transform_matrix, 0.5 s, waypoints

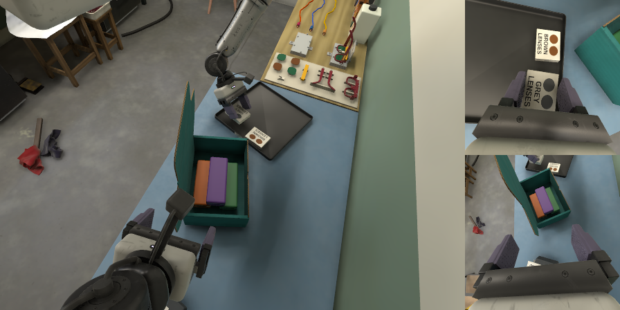R 251 -175 317, -26 67 -70, 93 36 0, 94. L 70 298 65, 70 -10 -71, -15 -99 0, 57. Base. Camera 358 -226 723, -26 46 -85, 80 59 8
right matrix: -0.247 0.934 -0.257 0.251 0.650 0.357 0.671 -0.175 0.719 -0.002 -0.695 0.317; gripper: 0.094
left matrix: 0.702 -0.148 0.697 0.070 -0.106 -0.989 -0.103 0.298 0.704 -0.001 -0.710 0.065; gripper: 0.057
base: 0.000 0.000 0.000

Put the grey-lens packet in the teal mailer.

right matrix: -0.247 0.934 -0.257 0.252 0.650 0.357 0.671 -0.175 0.718 -0.001 -0.696 0.317
left matrix: 0.610 -0.510 0.606 0.127 -0.360 -0.860 -0.362 0.172 0.706 0.002 -0.709 0.143; gripper: 0.055
